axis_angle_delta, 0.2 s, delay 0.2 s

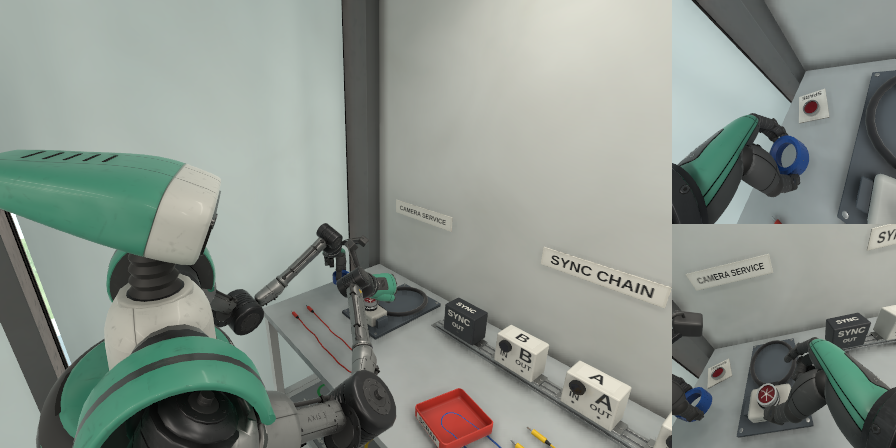R 565 261 145, 18 71 -68, 97 -24 0, 52, tips 15 1 125, 15 92 125, 6 43 74, -10 40 66, -21 39 60. L 549 467 90, 0 -1 -100, -52 -85 1, 51, tips 15 -14 124, 24 -81 126, 6 -79 125, -10 -43 56, -22 -41 51. Base. Camera 66 -549 714, 40 85 -36, 90 -44 -4

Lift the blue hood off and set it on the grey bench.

right position: 0.7 2.2 -2.1; rotation: -0.07 -0.05 -1.00 0.6; gripper: 5.2; thumb: 0.0 0.0 0.0; index: 0.0 0.0 0.0; middle: 0.0 0.0 0.0; ring: 0.0 0.0 0.0; little: 0.0 0.0 0.0
left position: -0.1 0.4 -5.9; rotation: 0.44 -0.05 -0.89 1.0; gripper: 3.6; thumb: 0.1 -1.7 -0.2; index: -0.1 0.9 -0.1; middle: 0.0 0.8 -0.2; ring: 0.0 0.0 0.0; little: 0.0 0.0 0.0
base: 0.0 0.0 0.0
